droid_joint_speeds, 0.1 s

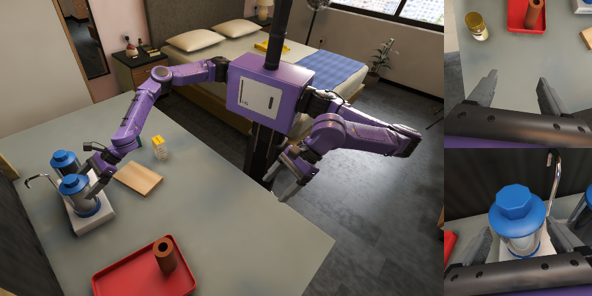R joints 95 31 67 59 33 47 61, 811 -302 162, 82 -22 -52, -24 -97 3, 94. L joints 103 76 99 117 -59 -87 -142, 521 268 299, 50 -29 -82, -50 -87 0, 68. Torso joints 833. Base. Camera 949 352 834, -61 -39 -69, -57 82 4

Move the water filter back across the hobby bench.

[0.33, 0.39, -0.10, 0.86, -0.02, 0.43, -0.02, 0.00, 0.00, -0.01, 0.00, -0.01, 0.00, 0.00, 0.00, 0.27, 0.000, 0.000, 0.000, 0.00]
